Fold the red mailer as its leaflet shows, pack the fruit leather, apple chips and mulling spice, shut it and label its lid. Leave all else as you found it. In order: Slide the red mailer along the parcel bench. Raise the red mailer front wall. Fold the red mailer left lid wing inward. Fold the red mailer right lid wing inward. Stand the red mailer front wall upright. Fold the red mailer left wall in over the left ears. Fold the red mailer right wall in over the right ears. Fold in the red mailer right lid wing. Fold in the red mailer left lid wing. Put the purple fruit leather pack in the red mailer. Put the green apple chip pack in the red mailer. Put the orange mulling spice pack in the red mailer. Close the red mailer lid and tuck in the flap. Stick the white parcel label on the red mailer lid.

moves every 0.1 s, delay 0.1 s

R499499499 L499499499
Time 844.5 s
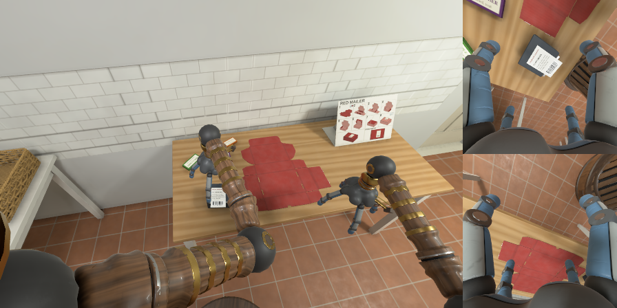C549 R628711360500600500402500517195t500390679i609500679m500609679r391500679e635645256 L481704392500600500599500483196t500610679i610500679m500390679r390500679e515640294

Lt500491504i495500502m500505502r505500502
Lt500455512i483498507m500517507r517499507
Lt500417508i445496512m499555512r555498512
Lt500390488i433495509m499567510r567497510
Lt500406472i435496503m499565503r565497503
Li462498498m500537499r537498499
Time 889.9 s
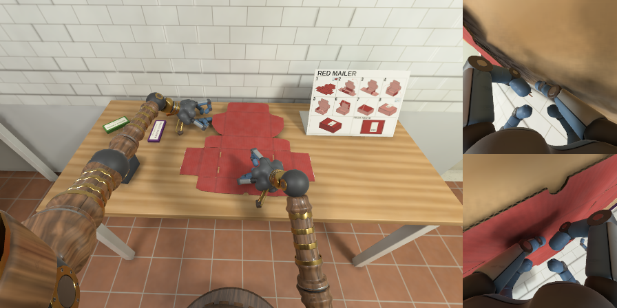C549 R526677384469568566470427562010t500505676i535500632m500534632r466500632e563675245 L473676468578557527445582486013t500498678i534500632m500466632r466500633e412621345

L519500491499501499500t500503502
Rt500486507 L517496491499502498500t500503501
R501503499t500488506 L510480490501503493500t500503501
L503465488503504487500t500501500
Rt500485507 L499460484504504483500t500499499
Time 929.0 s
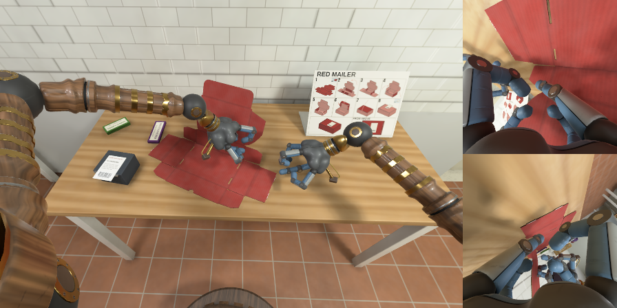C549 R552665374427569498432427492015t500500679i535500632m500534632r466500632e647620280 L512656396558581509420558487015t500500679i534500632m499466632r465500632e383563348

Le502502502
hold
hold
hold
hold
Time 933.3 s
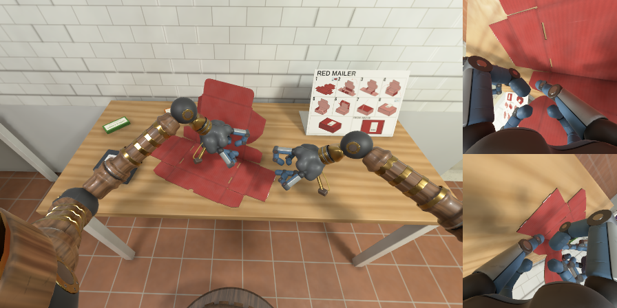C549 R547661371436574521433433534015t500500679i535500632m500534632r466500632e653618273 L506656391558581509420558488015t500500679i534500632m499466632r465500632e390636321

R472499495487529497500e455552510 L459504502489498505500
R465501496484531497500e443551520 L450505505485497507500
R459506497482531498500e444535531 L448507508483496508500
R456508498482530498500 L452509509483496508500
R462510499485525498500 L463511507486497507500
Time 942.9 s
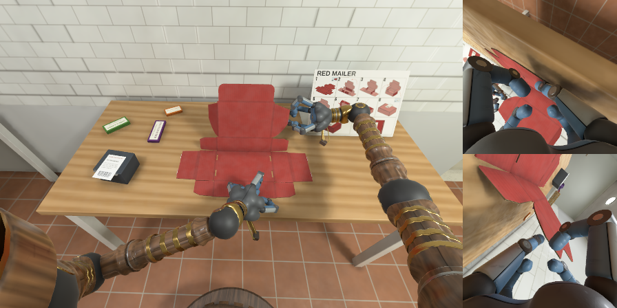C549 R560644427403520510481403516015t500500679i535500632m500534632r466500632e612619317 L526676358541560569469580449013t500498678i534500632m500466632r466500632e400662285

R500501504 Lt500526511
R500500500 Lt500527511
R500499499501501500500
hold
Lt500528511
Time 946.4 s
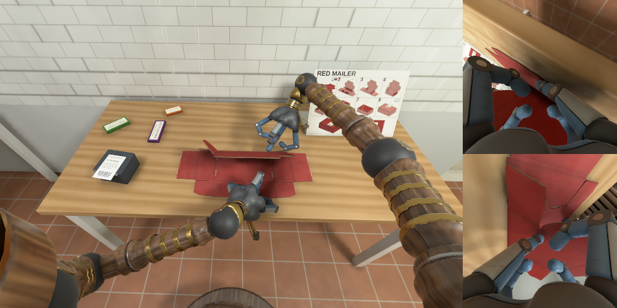C549 R541660402456576452465436432016t500499679i535500632m500534632r466500632e598598335 L526675358542560569469580449014t500500678i534500632m500466632r466500632e400662285

R500504502505496500500t500499500 Lt500528511
Rt500499500 Lt500527511
Rt500498501
R500500499t500497502
hold
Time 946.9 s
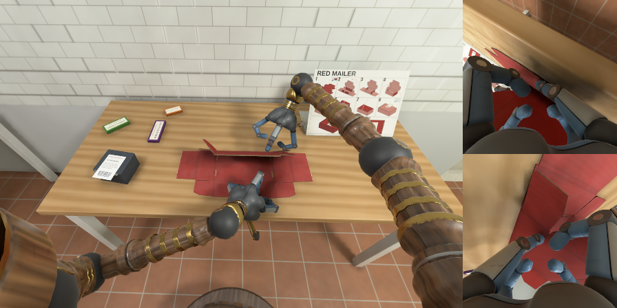C549 R541663404460580455471443423015t500500678i535500632m500534632r466500632e597598335 L526676358541560569469580449014t500499678i534500632m500466632r466500632e400662285

R499500499501499500500
R499502497506493499500t500500501e505497499
R499503496511488498500 Lt500528511
R499503494513486497500t500501500
R498504493513486495500
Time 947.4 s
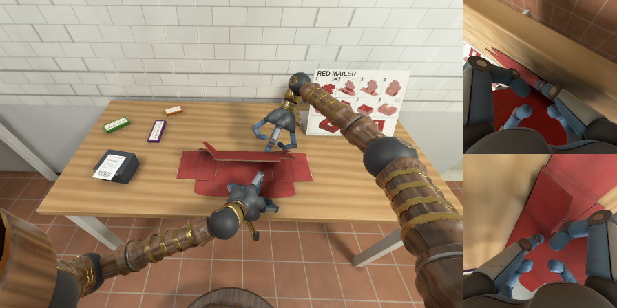C549 R541664404465584459478450416015t500499679i535500632m500534632r466500632e600597334 L526676358542559569469580449014t500499678i534500632m500466632r466500632e400662284

R497506490514487492500 Lt500529511
R498508488514488491500
R498510488512491491500
R498512488509495492500e509501496
R499512491t500498501
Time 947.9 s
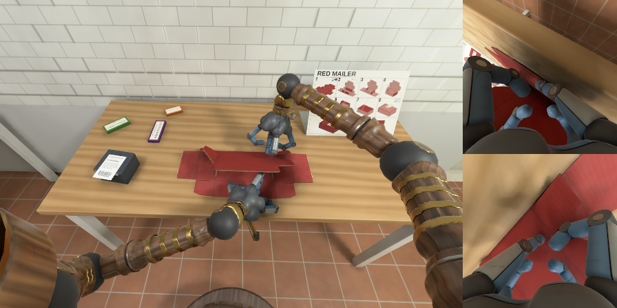C549 R541665401486596478494477403013t500501678i535500632m500534632r466500632e609597331 L526675358542559569469580449015t500500679i534500632m500466632r466500632e400662285

R500512493499499499500t500498501
R500512493t500498501
Rt500497502 Lt500528511
hold
Rt500497502 Lt500527511
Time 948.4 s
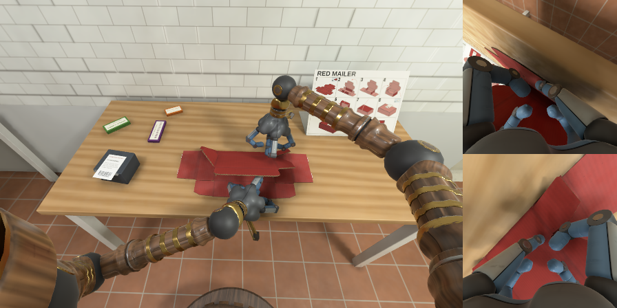C549 R541666401491598482496481402014t500501678i535500632m500534632r466500632e610596331 L526676358542560568469580449014t500500678i534500632m500466632r466500632e400662285

Rt500496502
Lt500528511
hold
Rt500496502
R500512494 Lt500529511
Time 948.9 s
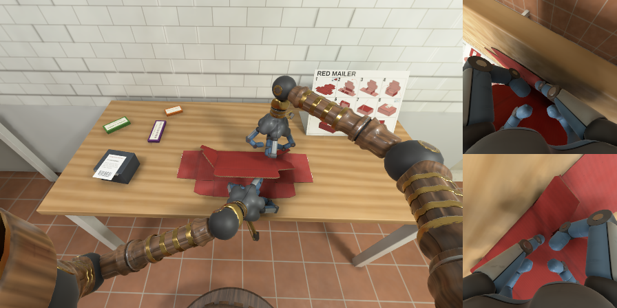C549 R541666401490598482496481402014t500501678i535500632m500534632r466500632e610596331 L526676358542559569469580449014t500499678i534500632m500466632r466500632e400662285

R500513494
Rt500495502
Lt500529511
hold
Rt500494503
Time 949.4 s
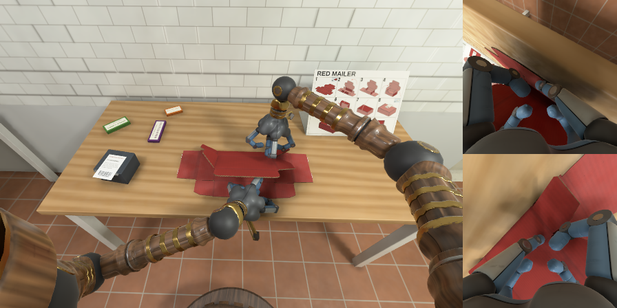C549 R541666401490598482496481402014t500501678i535500632m500534632r466500632e610597331 L526676358542560569469580449015t500500678i534500632m500466632r466500632e400662285

Rt500495503
hold
hold
Rt500494503 Lt500528511
hold
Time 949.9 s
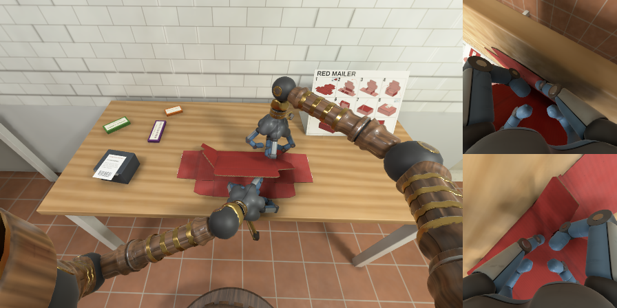C549 R541667400490598481496481402014t500501678i535500632m500534632r466500632e610597331 L526675358542560568469580449015t500500678i534500632m500466632r466500632e400662285

Rt500494504 Lt500527511
Rt500495503
Rt500493504
hold
Lt500528511
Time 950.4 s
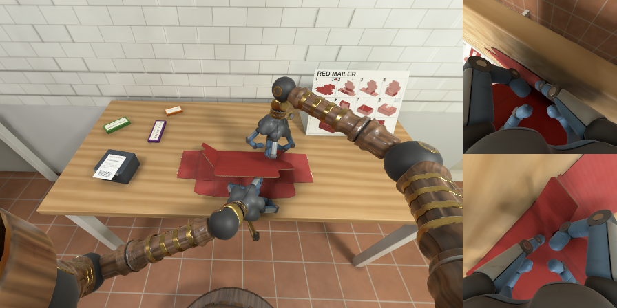C549 R541667400491598481496481402013t500501678i535500632m500534632r466500632e610597331 L526676358542559569469580449014t500499678i534500632m500466632r466500632e400662285

Lt500528511
Rt500492504
hold
Lt500529511
hold
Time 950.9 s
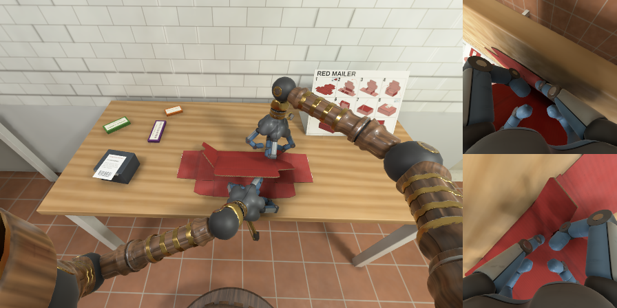C549 R541667400491598481496481402014t500501678i535500632m500534632r466500632e610597331 L526676358542559569469580449014t500499678i534500632m500466632r466500632e400662285

Rt500491504
hold
hold
hold
hold
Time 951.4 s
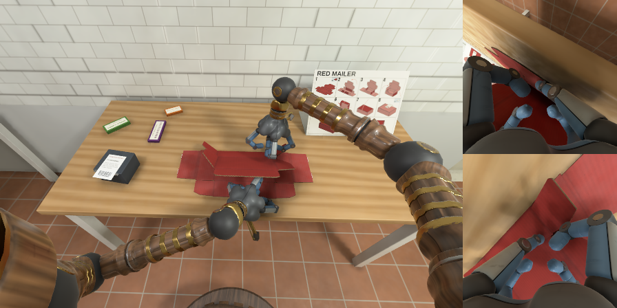C549 R541667400491598481496481402015t500500678i535500632m500534632r466500632e610597330 L526676358542559569469580449014t500500678i534500632m500466632r466500632e400662285

Rt500492504
hold
Rt500493504 Lt500530511
hold
hold
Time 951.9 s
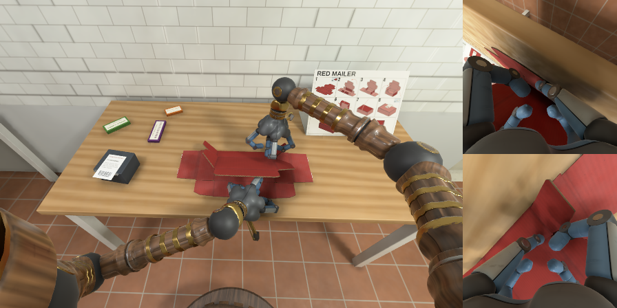C549 R541667400491598481496481402015t500500678i534500632m500534632r466500632e610597331 L526675358542559569469580449015t500500678i534500632m500466632r466500632e400662285

Rt500492504
Lt500527511
Rt500492505
Lt500527511
hold
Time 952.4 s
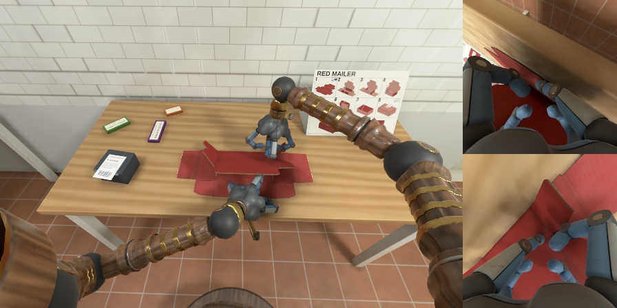C549 R541667400491598481496481402014t500501678i534500632m500534632r466500632e610597331 L526675358542560568469580449015t500500678i534500632m500466632r466500632e401662285

hold
Ri500500501
Rt500490505
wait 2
Rt500493503 Lt500529511
hold
Rt500492504
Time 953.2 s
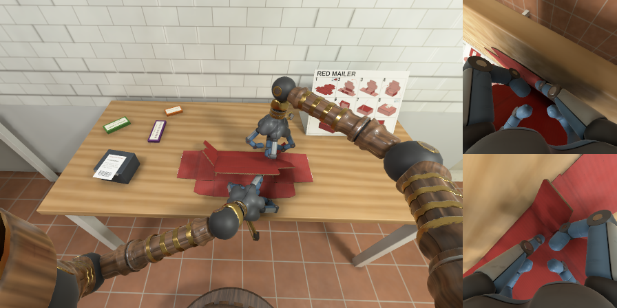C549 R541667400491598481496481402014t500501679i534500632m500534632r466500632e610597331 L526676358542559569469580449014t500500678i534500632m500466632r466500632e400662285

Rt500490505
hold
Rt500489505
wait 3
Rt500489504
hold
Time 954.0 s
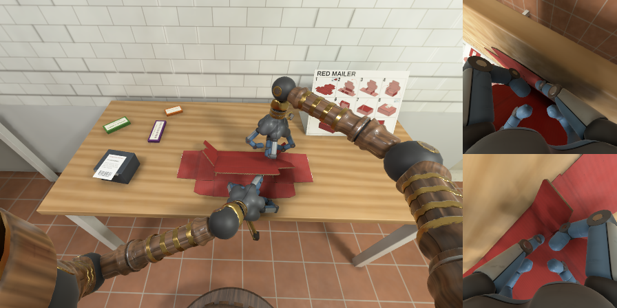C549 R541667400491598481496481402014t500501679i534500632m500534632r466500632e610597331 L526675358542560569469580449015t500500678i534500632m500466632r466500632e400662285

Ri501499500
Rt500489506
Rt500487507 Lt500528511
Rt500488506
Rt500492504
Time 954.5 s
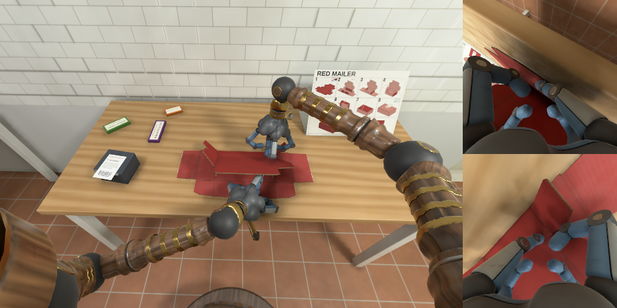C549 R541667400491598481496481402016t500499678i534500632m500534632r466500632e610597331 L526675358542560569469580449015t500500678i534500632m500466632r466500632e400662285

hold
hold
Rt500492505
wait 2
Rt500490505
hold
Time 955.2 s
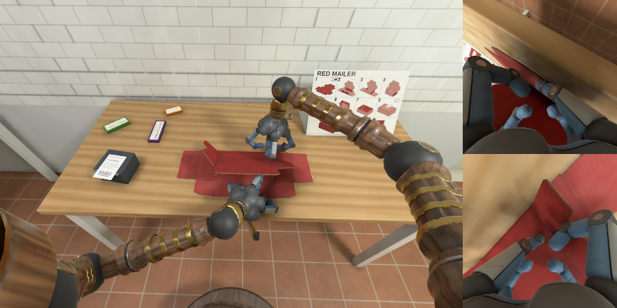C549 R541667400491598481496481402015t500500679i534500632m500534632r466500632e610597331 L526675358542559569469580449015t500500679i534500632m500466632r466500632e400662285

hold
Ri500500501
hold
hold
hold
Lt500529511
hold
hold
hold
hold
Ri499500500
Rt500489505
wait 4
Ri501500500
Lt500528511
hold
hold
hold
Rt500490505
hold
hold
Ri501499501 Lt500529511
Rt500491505
hold
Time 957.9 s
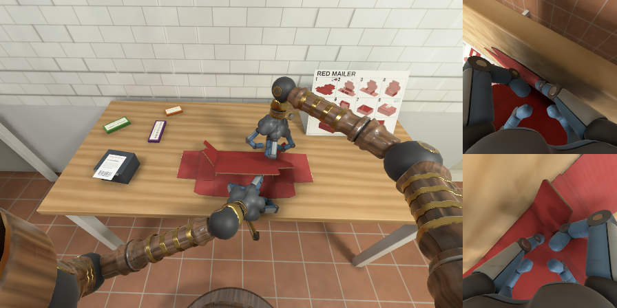C549 R541667400491598481496481402015t500500678i534500632m500534632r466500632e610597331 L526676358542560569469580449014t500500678i534500632m500466632r466500632e400662285

hold
Rt500490505
Rt500489505
hold
hold
hold
hold
hold
Lt500528511
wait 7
Rt500489505
hold
hold
hold
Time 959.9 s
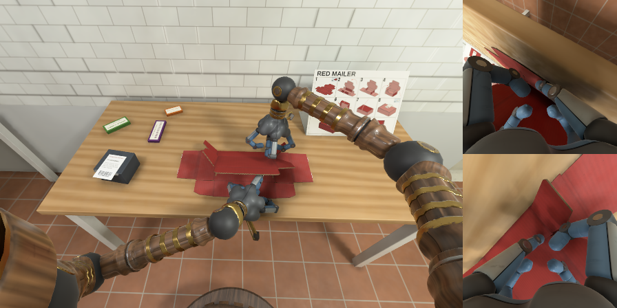C549 R541667400491598481496481402015t500500679i534500632m500534632r466500632e610597331 L526675358542559569469580449015t500500679i534500632m500466632r466500632e400662285

Ri500500501
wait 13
Ri500499500
hold
hold
hold
hold
Rt500490505i500500499
hold
Lt500527510
hold
Ri500500501
Lt500525510
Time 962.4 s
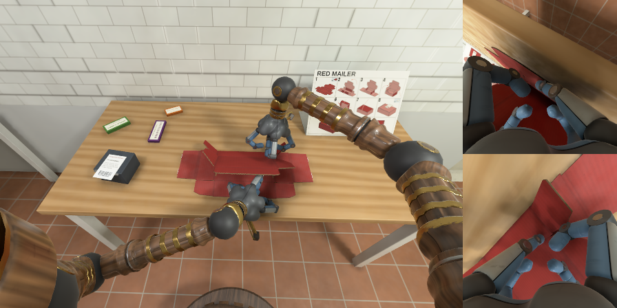C549 R541667400491598481496481402015t500500679i534500631m500534632r466500632e610597331 L526675358542560569469580449015t500500678i534500632m500466632r466500632e400662285

R501510496498501501500 Lt500528511
R502505500494503505500 Lt500527511
R504499505488507510500 Lt500526511
R505496509482515512500 Lt500525510
R504494511478522511500t500494502 Lt500523510
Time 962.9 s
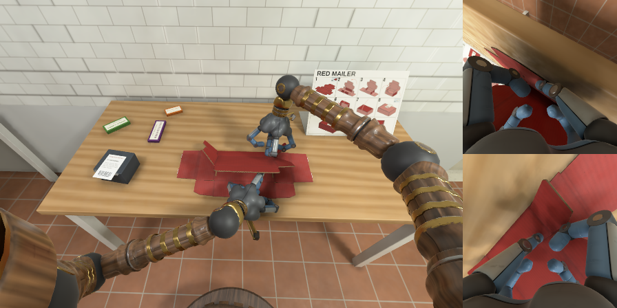C549 R541666401483595474493472404020t500495681i534500632m500534632r466500632e608598331 L526675358541560568469580448015t500500678i534500632m500466632r466500632e401663285

R503492509476524507500t500497501 Lt500524510
R503491504477523504500t500499500 Lt500523510
R503484493477522500500t500505498 Lt500524510
R505476482476521498500t500507497e502498500
R509475481480517499500t500508497
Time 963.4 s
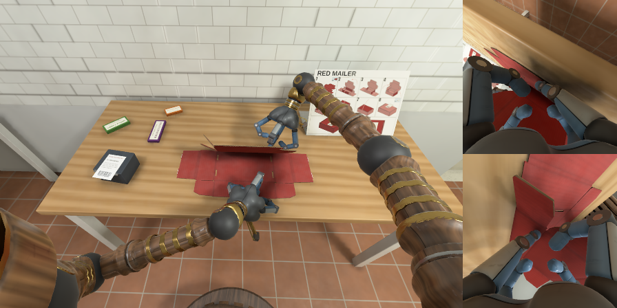C549 R542659402456574450462434435025t500490683i534500632m500534632r466500632e596597336 L526676357542560569469580449013t500499678i534500632m500466632r466500632e400662284

R512480485484512500500t500504498 Lt500525510
R512485489487510501500t500504498e510500495
R512488491489510503500t500503498e514498495 Lt500525510
R514490493491511505500t500503498e518503492 Lt500525510
R515491495493512506500t500502499
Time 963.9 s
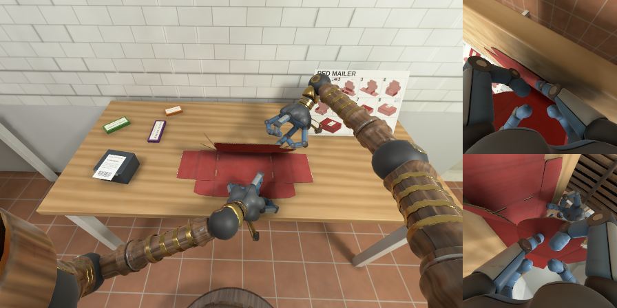C549 R547649395441558444450419469016t500499679i534500632m500534632r466500632e605598332 L526676358542560569469580449014t500499678i534500632m500466632r466500632e400662285

R514492497493513508500
R512492500494515509500 Lt500524510
R511491509494519509500 Lt500523510
R512488519495522510500t500499500 Lt500522509
R512490526496522510500 Lt500523510
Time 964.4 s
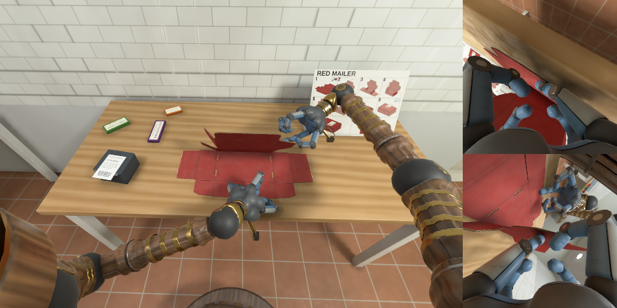C549 R554643396420542458457410493014t500501678i534500632m500534632r466500632e617606322 L526676358541560568469580448014t500499678i534500632m500466632r466500632e400662285

R511493530497521509500t500499501e506508491
R509497533499520507500e502508494
R508501535501520506500
R506505534503518505500
R506508531504515505500
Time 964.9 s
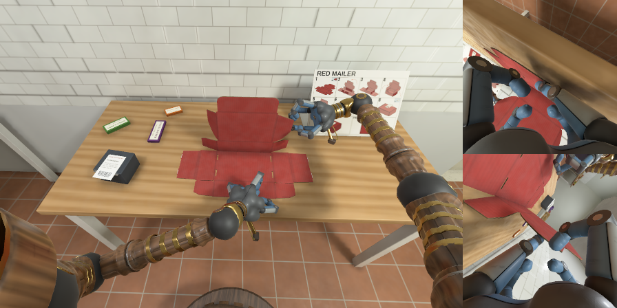C549 R559639415404527491472405511015t500500679i534500632m500534632r466500632e620612317 L526676358542560569469580449013t500499678i534500632m500466632r466500632e400662285

R506511527504513503500 Lt500524510
R507512523503511501500
R504507513503506500500 Lt500525510
R500503504
R499500500500501499500
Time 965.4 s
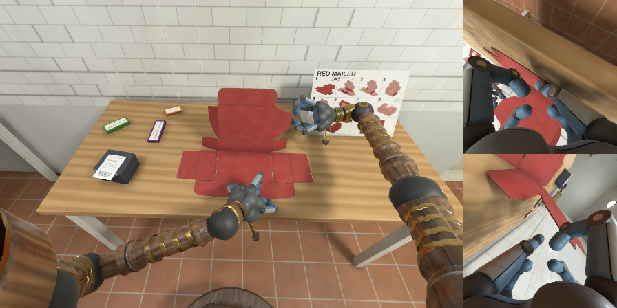C549 R563644429403522512480403510015t500500679i534500632m500534632r466500632e617615318 L526676358542560569469580449013t500499678i534500632m500466632r466500632e399662285

Lt500525510
Lt500525510
hold
Lt500523510
Lt500522510
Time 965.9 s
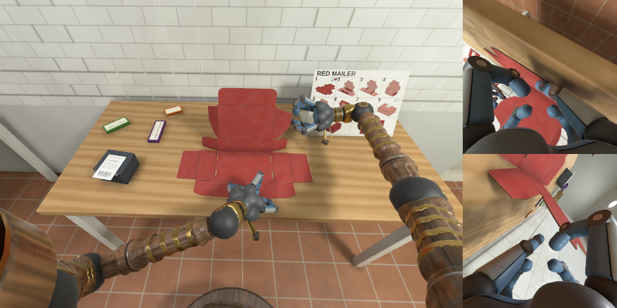C549 R563644429403522513479403510015t500500679i534500632m500534632r466500632e617615317 L526676358541560568469580448014t500499678i534500632m500466632r466500632e400662285

hold
Lt500524510
R499500499
Lt500525510
hold
R508499499499500496500 L499505502
R525497496496498489500 L499500502
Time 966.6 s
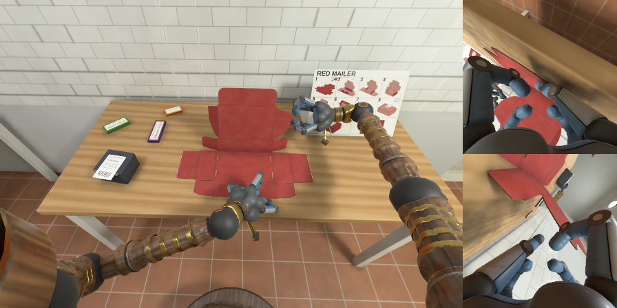C549 R563644429403522513479403510015t500500679i534500632m500534632r466500632e617615317 L526676358541560569469580449014t500499678i534500632m500466632r466500632e400662285

R535495493493497483500e516467507 L499492501t500523509
R531494492493498482500e517468505 L499483500500500500500t500521508
R520496487494499484500 L497482499t500513506
R506499478494501486500 L495489499500502500500t500503502
R497501471494504488500 L493496499500503500500t500484495
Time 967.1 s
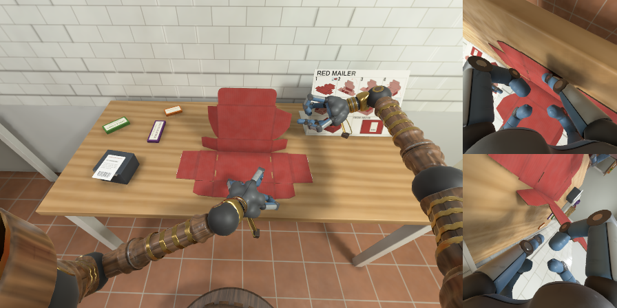C549 R577644424413548507454413519015t500500679i534500632m500534632r466500632e627604316 L525670358541561568469580448036t500522687i534500632m500466632r466500632e401663285

R492503465493505491500e528509468 L491499498499503500500t500483493
R489505461493506493500 L489500497499504500500t500483493
R486506459493507493500 L487500497499505500500t500491495
R484508456492509493500e521511466 L482500496499507501500
R481510455489511492500e519505469 L477501495498509501500
